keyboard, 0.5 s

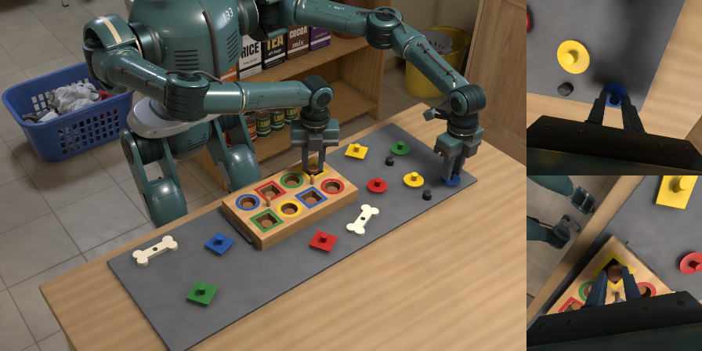R 104 1011 1223, 0 100 0, 100 0 1, 26. L 440 1034 1215, 0 100 0, 82 0 57, 27. Base. Camera 1073, -1 65 76, 100 2 0

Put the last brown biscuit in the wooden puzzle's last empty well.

R> f2 z15 L> f3 x14
